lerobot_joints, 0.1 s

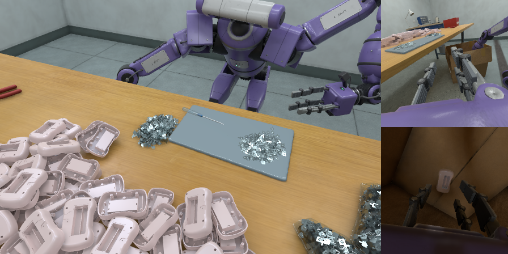R joints 84 68 -113 43 -27 28 -96, 528 -578 112, 0 0 -100, 87 -50 0, 66. L joints 70 147 -80 132 47 71 -150, 476 283 734, 51 -86 -11, -86 -51 4, 44. Torso joints 25. Camera 1264 194 1193, -73 -28 -63, -37 93 2
{"right_j1.pos": 83.5, "right_j2.pos": 68.5, "right_j3.pos": -113.4, "right_j4.pos": 43.4, "right_j5.pos": -26.6, "right_j6.pos": 28.1, "right_j7.pos": -95.6, "right_grip.pos": 52, "left_j1.pos": 70.3, "left_j2.pos": 146.7, "left_j3.pos": -80.4, "left_j4.pos": 132.0, "left_j5.pos": 47.0, "left_j6.pos": 70.7, "left_j7.pos": -150.4, "left_grip.pos": 35, "t1.pos": 25.0}

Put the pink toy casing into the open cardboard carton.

{"right_j1.pos": 84.5, "right_j2.pos": 69.5, "right_j3.pos": -114.2, "right_j4.pos": 45.4, "right_j5.pos": -27.3, "right_j6.pos": 27.5, "right_j7.pos": -94.7, "right_grip.pos": 52, "left_j1.pos": 70.3, "left_j2.pos": 146.7, "left_j3.pos": -80.4, "left_j4.pos": 132.0, "left_j5.pos": 47.0, "left_j6.pos": 70.7, "left_j7.pos": -150.4, "left_grip.pos": 35, "t1.pos": 25.0}
